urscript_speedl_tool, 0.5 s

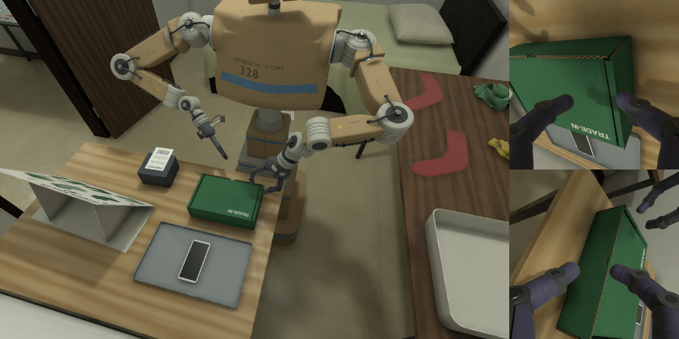R -119 786 671, 56 57 -61, 10 -77 -62, 29, tips 0 -23 146, 0 23 146. L 16 785 529, -52 85 -5, 81 47 -36, 41, tips 0 30 146, 0 -28 147. Base. Camera 895, 0 79 61, 100 0 0

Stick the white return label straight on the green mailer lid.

speedl(in_tool([-0.125, -0.079, -0.162, -0.24, -0.22, 0.01]), a=5) # right
rq_move(231) # right
set_thumb([0.000, 0.009, -0.002]) # right
set_index([0.000, -0.012, -0.004]) # right
speedl(in_tool([-0.022, -0.022, -0.037, 0.11, 0.05, -0.08]), a=5) # left
rq_move(168) # left
set_thumb([0.000, 0.000, 0.000]) # left
set_index([0.000, 0.000, 0.000]) # left
set_base([0.000, 0.000, 0.000])
